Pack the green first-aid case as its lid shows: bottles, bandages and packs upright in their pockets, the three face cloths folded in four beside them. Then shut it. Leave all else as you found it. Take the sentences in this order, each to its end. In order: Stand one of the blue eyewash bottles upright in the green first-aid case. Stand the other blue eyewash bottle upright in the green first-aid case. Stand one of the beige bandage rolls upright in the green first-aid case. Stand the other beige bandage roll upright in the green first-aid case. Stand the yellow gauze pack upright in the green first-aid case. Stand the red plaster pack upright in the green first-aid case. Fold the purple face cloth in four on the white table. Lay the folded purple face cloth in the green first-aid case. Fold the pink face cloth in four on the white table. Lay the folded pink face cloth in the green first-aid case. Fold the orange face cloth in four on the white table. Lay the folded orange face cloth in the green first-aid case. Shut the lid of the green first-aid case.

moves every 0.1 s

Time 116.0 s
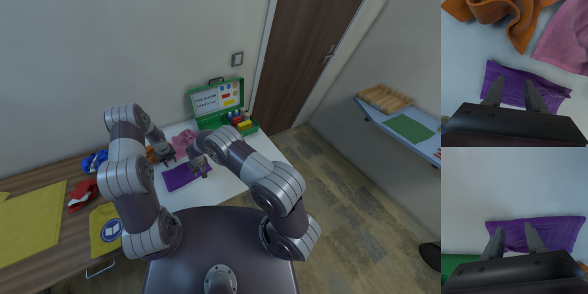C554 R470690343497600504422500437043e503580309 L427692356503600496578500563044e436573324 E500554

L500499499
hold
hold
hold
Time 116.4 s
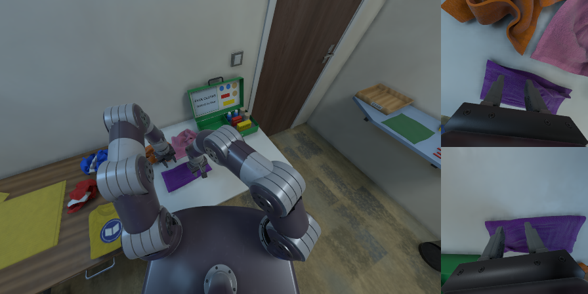C554 R470690343497600504422500437043e503580308 L427692355503600496578500563044e435573324 E500554

hold
R490503496500503500500 L512503503500503500500
R478507492500506500500 L522507508500506500500
R474509491500507500500 L526508510501508500500
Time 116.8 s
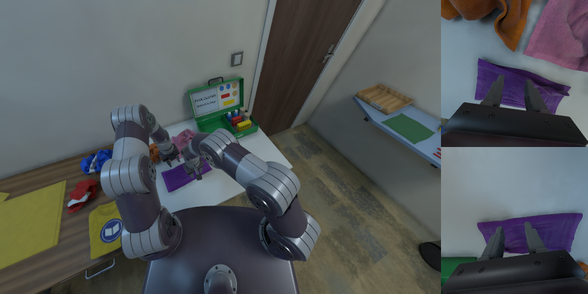C554 R463692341497600504419500442043e500582308 L433694358503600496581500558044e438575326 E500554

R475509491500507500500 L526508509501508500500
R479510492500506500500 L520510506501506500500
R484512494500504500500 L514512504501503500500
R492513497 L508513501500501500500
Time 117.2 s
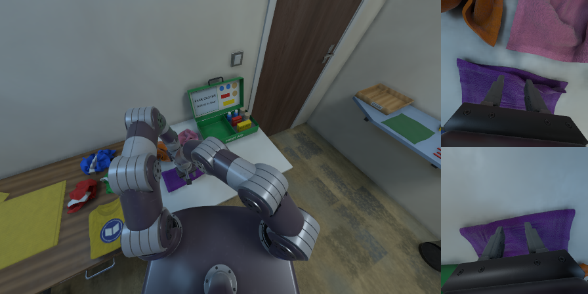C554 R455697338499600504415501448043e493589306 L440699361502600496585500552044e444579329 E500554

R498514498 L503513500
R501514499 L501513500
R501513499 L501512499
R501507499 L501507499
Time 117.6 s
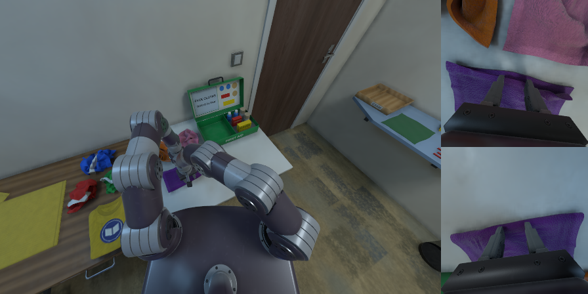C554 R455703338498600503415500448043e492595307 L441705360502600496585500552044e444584331 E500554

R501501499
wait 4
R501499500
L501498499
hold
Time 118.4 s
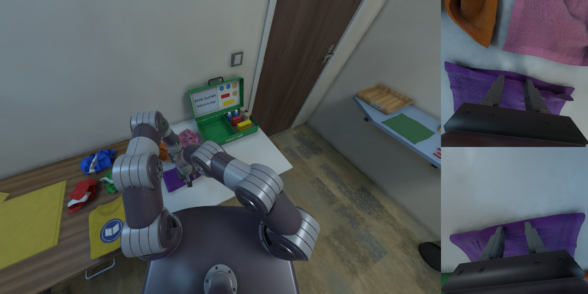C554 R455704338498600504415500448043e492595307 L441705361502600496585500552044e444585331 E500554

hold
hold
R501502499 L501501499
R501504499 L501503499
R501504499500501500500 L501504500
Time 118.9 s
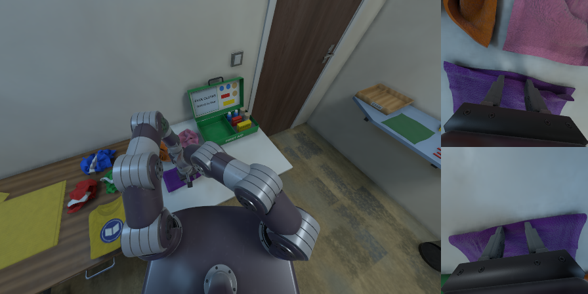C554 R455705338498600504415500448043e492596307 L441706361502600496585500552044e444586332 E500554

R501503499 L501503500
R501503499 L501503499501501500500
R501504499 L500503499
L500502499
